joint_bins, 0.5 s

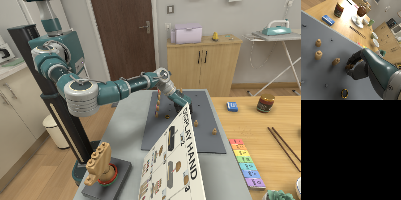R joints 75 52 -86 91 45 -67 71, 642 -261 30, 0 -1 -100, 93 -36 0, 9, tips 15 34 124, 24 59 125, 6 57 125, -10 40 60, -21 40 54. Torso joints 649. Base. Camera 498 -838 513, -1 83 -55, 100 -5 -9

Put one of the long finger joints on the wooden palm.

137 152 135 154 139 117 119 0 128 128 128 128 128 128 128 128 128 128 129 126 128 129 126 129 128 128 128
